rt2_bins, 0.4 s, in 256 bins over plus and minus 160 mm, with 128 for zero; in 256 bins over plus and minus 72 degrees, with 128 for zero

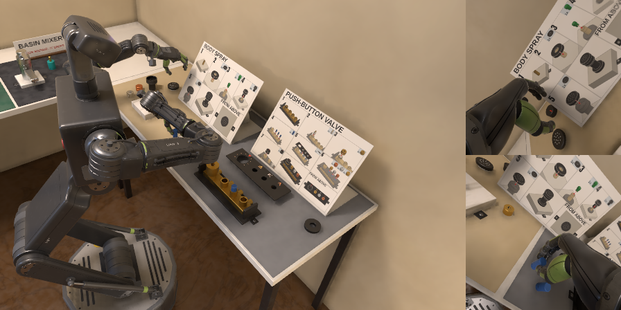R 319 158 73, 1 0 -100, 93 38 1, 11, tips 15 34 123, 24 60 125, 6 60 124, -10 40 62, -21 40 56. L 416 482 163, 31 22 -93, -95 4 -31, 56, tips 15 -11 124, 24 -82 125, 6 -83 125, -10 -40 66, -22 -39 60. Base. Camera 37 -1032 1037, 32 68 -66, 93 -36 8

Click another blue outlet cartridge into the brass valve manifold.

0 128 127 130 128 128 128 255 127 121 131 128 131 129 128 131 129 128 129 126 128 128 127 128 128 128 128 128 128 106 128 128 128 128 128 128 128 128 128 128 128 128 128 128 128 128 128 128
